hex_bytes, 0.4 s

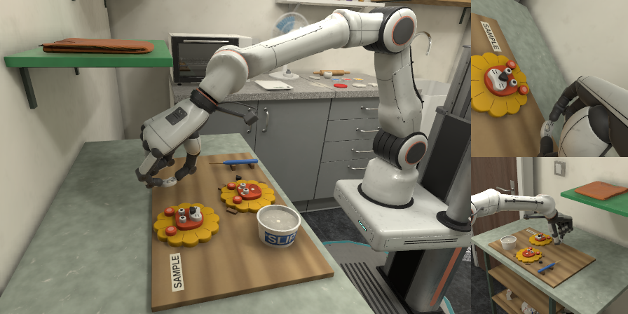R -146 347 586, -18 97 18, -76 -2 -65, 18, tips 24 40 155, 25 94 157, 9 64 90, -14 60 80, -31 59 72. Base. Camera 391, 2 43 90, 100 -4 0

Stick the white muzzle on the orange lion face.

8B46EF71D8E57E7B55FB7800800800800800800800800800800800800800800800800800800
